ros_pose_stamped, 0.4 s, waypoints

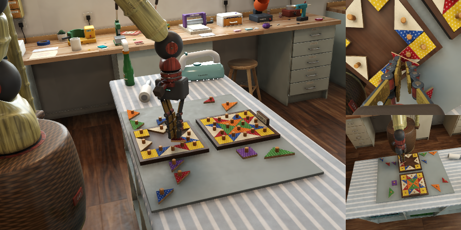R 486 175 82, 1 -1 -100, 97 -26 1, 8. Base. Camera 684 -797 597, -19 89 -42, 98 17 -7
pose: {position: {x: 0.4858, y: 0.1752, z: 0.0825}, orientation: {x: 0.794, y: 0.608, z: -0.002, w: 0.008}}
gripper: {position: 0.0084}
base: {forward: 0.0000, left: 0.0000, turn_left: 0.000}

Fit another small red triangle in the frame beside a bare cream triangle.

pose: {position: {x: 0.4083, y: 0.2516, z: 0.0787}, orientation: {x: 0.690, y: 0.724, z: -0.004, w: 0.003}}
gripper: {position: 0.0000}
base: {forward: 0.0001, left: 0.0000, turn_left: 0.000}
